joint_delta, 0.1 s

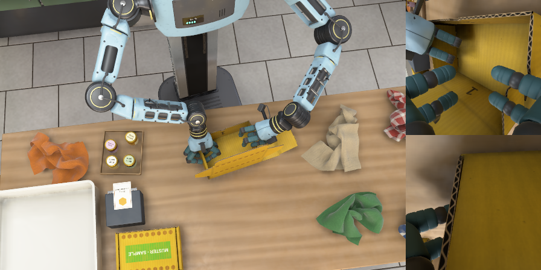R joints 65 37 -101 107 31 -69 -4, 487 -114 13, 49 -3 -87, 0 100 -3, 7, tips 19 -13 107, 19 10 105, -19 10 106, -19 -12 107. L joints 53 41 -72 89 103 -54 -59, 475 37 80, -3 -73 -68, -4 68 -73, 36, tips 18 26 111, 19 -26 111, -19 -26 111, -19 27 111. Torso joints 785. Base. Camera 863 -200 1411, -32 7 -94, 28 96 -2

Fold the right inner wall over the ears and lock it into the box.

R483506491485469540504501t500501500i500502501m500500499r500503499 L500494501490504497493501t500501500i500500500m500500500r500505501 B500500500
